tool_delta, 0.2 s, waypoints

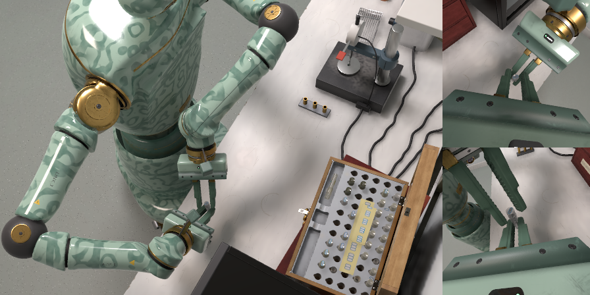R -156 1221 445, 41 58 71, 87 1 -50, 9. L -154 1175 450, -1 79 -62, -100 0 2, 21. Camera 1301, -9 89 45, 100 10 0

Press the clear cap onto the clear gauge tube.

R500500500492500506491 L499500500504500494500
